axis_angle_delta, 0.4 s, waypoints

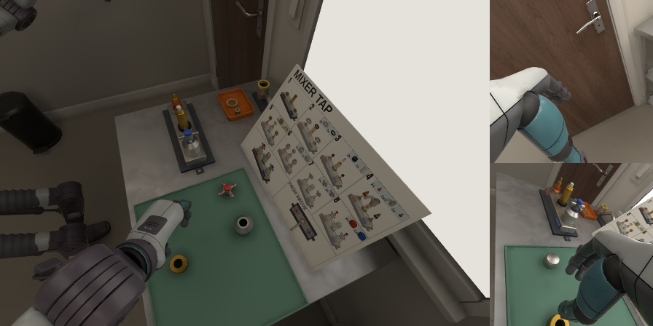R 606 -431 91, 1 1 -100, 66 75 1, 50, tips 21 23 153, 34 93 155, 9 93 155. L 705 475 205, 0 0 -100, -100 0 0, 119, tips 22 14 152, 30 -130 154, 6 -130 154. Base. Camera 691 -611 618, 23 47 -85, 91 -41 2

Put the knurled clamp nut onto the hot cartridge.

right position: -1.2 -4.7 -2.0; rotation: -0.12 0.04 0.99 5.7; gripper: 5.0; thumb: 0.0 -0.1 0.0; index: 0.0 0.0 0.0; middle: 0.0 0.0 0.0
left position: 0.0 0.0 0.0; rotation: 0.72 0.67 0.18 0.1
base: 0.0 0.0 0.0
